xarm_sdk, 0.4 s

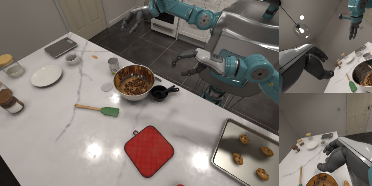R 411 -502 337, 80 -14 -59, -25 -96 -11, 43, tips 15 18 124, 21 76 125, 4 76 125. L 506 -174 340, 28 -67 -69, -26 64 -73, 44, tips 15 -17 124, 21 -76 125, 4 -76 125. Camera 889 -54 710, -45 -38 -81, -60 80 -3
right.set_servo_cartesian([411.0, -502.2, 336.6, -169.1, -53.2, -23.2])
right.set_gripper_position(382)
right.move_thumb(15.2, 18.1, 124.1)
right.move_index(21.1, 76.2, 125.2)
right.move_middle(4.1, 76.3, 125.0)
left.set_servo_cartesian([505.9, -174.2, 340.4, -133.3, 0.5, -157.5])
left.set_gripper_position(390)
left.move_thumb(15.3, -17.2, 124.1)
left.move_index(21.1, -76.2, 125.2)
left.move_middle(4.2, -76.2, 125.0)

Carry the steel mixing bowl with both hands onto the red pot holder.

right.set_servo_cartesian([416.6, -514.9, 281.3, -167.5, -45.3, -28.6])
right.set_gripper_position(388)
right.move_thumb(15.4, 17.8, 124.1)
right.move_index(21.1, 76.8, 125.4)
right.move_middle(4.2, 76.8, 125.2)
left.set_servo_cartesian([509.0, -241.5, 295.7, -139.4, 24.4, -168.3])
left.move_thumb(15.5, -16.8, 124.2)
left.move_index(21.1, -76.8, 125.4)
left.move_middle(4.2, -76.7, 125.2)
